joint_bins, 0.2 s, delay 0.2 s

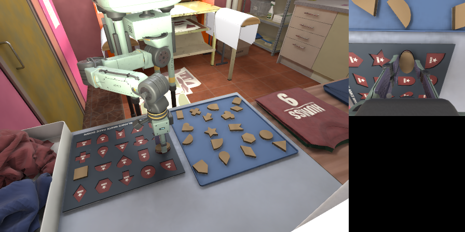R joints 77 97 -81 103 99 -97 -52, 676 -207 45, 0 0 -100, 98 -19 0, 36. Torso joints 597. Base. Camera 1099 -360 558, -68 34 -65, 49 87 -5

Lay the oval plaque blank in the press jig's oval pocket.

128 128 128 128 128 128 128 63 128 128 128 128
